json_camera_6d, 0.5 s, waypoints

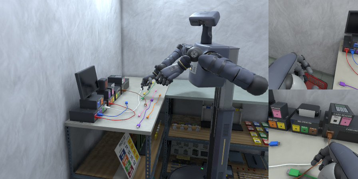R 93 -8 1972, -19 96 -19, -92 -11 37, 19, tips 15 23 124, 15 70 125, 6 44 74, -10 41 66, -21 39 60. L 151 -30 1242, -20 70 69, 91 -12 39, 15, tips 17 -26 106, 17 -68 108, 7 -44 74, -10 -40 66, -21 -39 60. Base. Camera 636, 0 -96 -29
{"right": {"position": [0.093, -0.008, 1.972], "rotation": [-0.338, -0.245, -0.909, -0.922, -0.110, 0.372], "gripper": 0.019, "thumb": [0.015, 0.023, 0.124], "index": [0.015, 0.070, 0.125], "middle": [0.006, 0.044, 0.074], "ring": [-0.010, 0.041, 0.066], "little": [-0.021, 0.039, 0.060]}, "left": {"position": [0.151, -0.030, 1.242], "rotation": [-0.356, -0.707, 0.611, 0.912, -0.121, 0.391], "gripper": 0.015, "thumb": [0.017, -0.026, 0.106], "index": [0.017, -0.068, 0.108], "middle": [0.007, -0.044, 0.074], "ring": [-0.010, -0.040, 0.066], "little": [-0.021, -0.039, 0.060]}, "base": [0.000, 0.000, 0.000]}

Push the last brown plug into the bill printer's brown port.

{"right": {"position": [0.080, 0.038, 1.850], "rotation": [0.162, -0.235, -0.959, -0.982, 0.059, -0.180], "gripper": 0.018, "thumb": [0.015, 0.024, 0.124], "index": [0.015, 0.070, 0.125], "middle": [0.006, 0.044, 0.074], "ring": [-0.010, 0.041, 0.065], "little": [-0.022, 0.039, 0.059]}, "left": {"position": [0.151, -0.030, 1.242], "rotation": [-0.356, -0.707, 0.611, 0.912, -0.121, 0.391], "gripper": 0.015, "thumb": [0.017, -0.026, 0.106], "index": [0.017, -0.068, 0.108], "middle": [0.007, -0.044, 0.074], "ring": [-0.010, -0.040, 0.065], "little": [-0.021, -0.039, 0.060]}, "base": [0.000, 0.000, 0.000]}
